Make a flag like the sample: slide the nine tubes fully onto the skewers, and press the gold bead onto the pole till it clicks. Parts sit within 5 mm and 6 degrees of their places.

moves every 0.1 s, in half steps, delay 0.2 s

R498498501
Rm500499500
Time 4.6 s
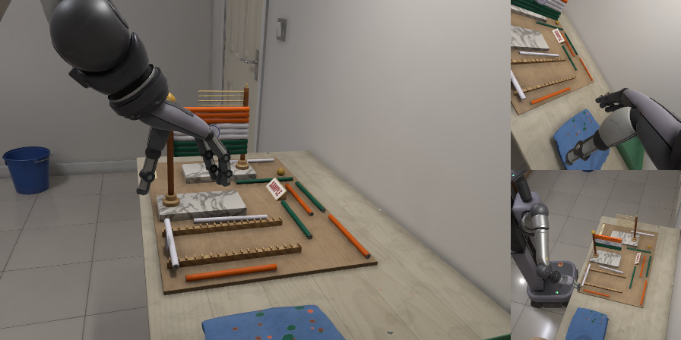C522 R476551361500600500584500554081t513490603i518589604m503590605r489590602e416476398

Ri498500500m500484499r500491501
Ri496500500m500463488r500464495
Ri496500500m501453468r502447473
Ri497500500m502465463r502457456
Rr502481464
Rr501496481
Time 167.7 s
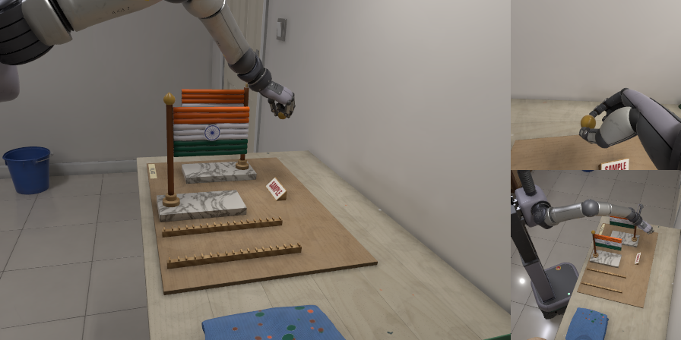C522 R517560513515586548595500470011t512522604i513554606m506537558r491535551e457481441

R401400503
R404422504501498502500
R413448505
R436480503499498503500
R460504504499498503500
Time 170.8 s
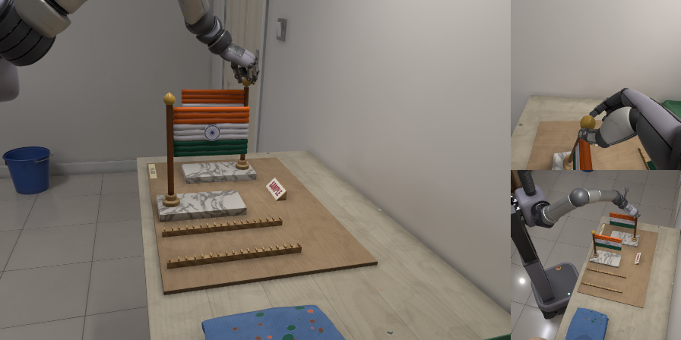C522 R493543514515587548596500471015t513519605i513556606m506537558r491535551e449468437

Rm500500503r500499504
Rm500500503
Rr500500502
Rm500500502
hold
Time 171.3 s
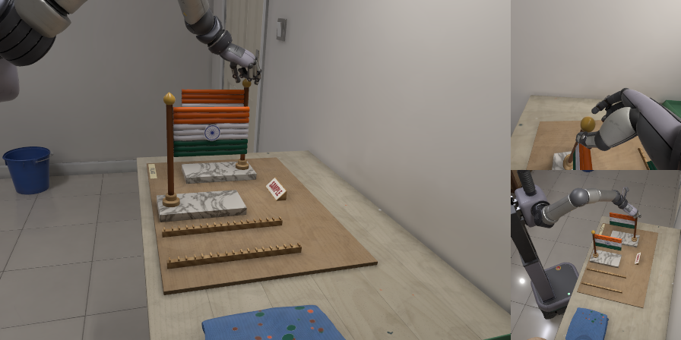C522 R493543514515587548596500471025t512513605i513565606m506537562r492534555e449468436

R497494499t500501500
R496484500
R496466500
R496446500
R497442499
R497456499
hold
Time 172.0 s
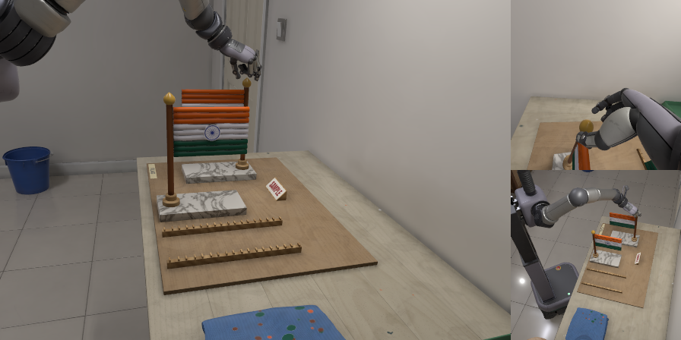C522 R493538514515587548596500471024t512514605i513565606m506537563r492534555e448465434

hold
R498498501
hold
hold
Rt504502500i500503500m500500501
Rt525514498i501518498m499499513r500499506
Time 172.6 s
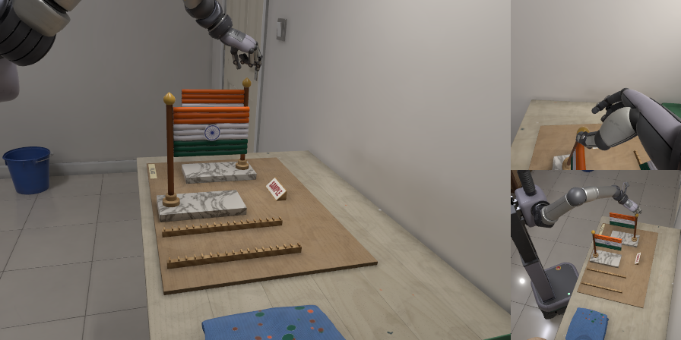C522 R493534514515587548596500471024t512514605i513565606m506537563r492534555e448465433

Rt542532488i504535491m498524538r499507528
Rt540548473i506543482m498569536r496541545
Rt516555463i507532483m499585511r494578527
Rt492546467i506522484m500564488r495577500
Rt490525481i504510492m501528485
